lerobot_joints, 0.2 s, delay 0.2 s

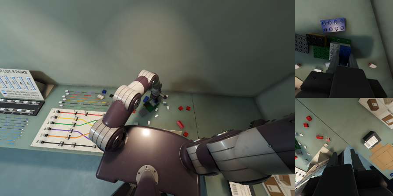R joints 61 -2 12 126 0 44 -31, 192 -427 403, 0 -1 -100, -49 -87 1, 42. L joints -18 72 21 60 0 27 75, 498 42 46, 0 0 -100, 83 -56 0, 30. Torso joints 846. Base. Head 12 60. Camera 7 11 925, 49 10 -87, 21 -98 0
{"right_j1.pos": 60.8, "right_j2.pos": -2.1, "right_j3.pos": 12.5, "right_j4.pos": 125.8, "right_j5.pos": -0.4, "right_j6.pos": 43.5, "right_j7.pos": -30.8, "right_grip.pos": 45, "left_j1.pos": -18.5, "left_j2.pos": 71.9, "left_j3.pos": 21.2, "left_j4.pos": 59.8, "left_j5.pos": -0.1, "left_j6.pos": 27.0, "left_j7.pos": 74.6, "left_grip.pos": 32, "t1.pos": 846.4, "forward.pos": 0.0, "left.pos": 0.0, "turn_left.pos": 0.0, "pan.pos": 11.9, "tilt.pos": 60.0}

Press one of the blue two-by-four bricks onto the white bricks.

{"right_j1.pos": 60.7, "right_j2.pos": -2.1, "right_j3.pos": 12.5, "right_j4.pos": 125.8, "right_j5.pos": -0.4, "right_j6.pos": 43.5, "right_j7.pos": -30.8, "right_grip.pos": 45, "left_j1.pos": -18.5, "left_j2.pos": 72.4, "left_j3.pos": 21.1, "left_j4.pos": 59.4, "left_j5.pos": -0.1, "left_j6.pos": 27.2, "left_j7.pos": 74.6, "left_grip.pos": 22, "t1.pos": 846.7, "forward.pos": -0.1, "left.pos": 0.0, "turn_left.pos": 0.0, "pan.pos": 12.0, "tilt.pos": 60.0}
